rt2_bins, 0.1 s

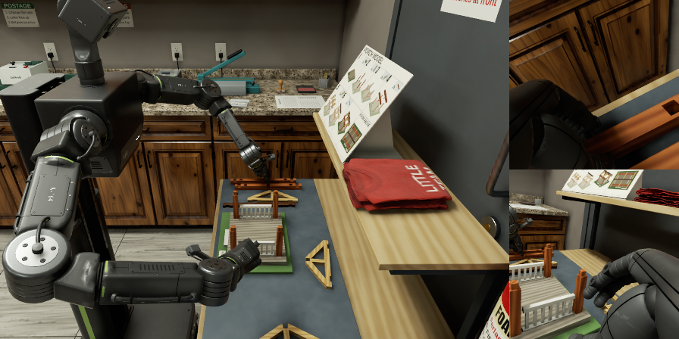R 446 -282 208, -15 63 -76, 76 56 32, 34, tips 13 15 104, 20 62 105, 5 63 105, -8 33 55, -18 33 50. L 543 354 33, 36 -7 -93, 0 -100 8, 15, tips 12 -25 105, 18 -52 107, 2 -54 106, -8 -34 55, -18 -33 50. Base. Camera 481 -918 812, 0 87 -50, 100 0 0

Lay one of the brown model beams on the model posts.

0 128 128 128 128 128 128 147 128 128 128 128 128 128 128 128 128 128 128 128 128 128 128 128 128 133 128 128 128 255 128 128 128 128 128 128 128 128 128 128 128 128 128 128 128 128 128 128
